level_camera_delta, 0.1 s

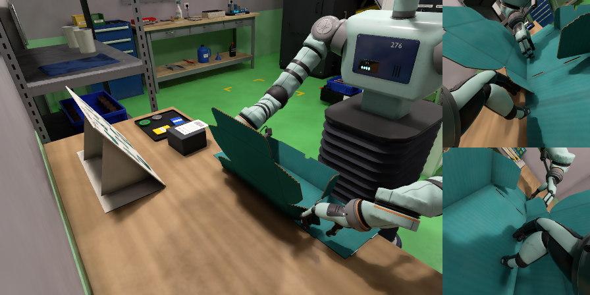R 117 540 661, 0 100 -3, 41 -3 -91, 45, tips 13 11 104, 17 68 106, 4 68 105. L 215 521 467, -8 97 22, 86 18 -48, 36, tips 13 -15 104, 18 -63 105, 4 -64 105. Base. Camera 1355, -2 52 86, 100 4 0

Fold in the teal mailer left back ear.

R502513501498501498497t506503500i500500500m500500500 L509488538496505504501t500501501i501499500m500500501 B500500500
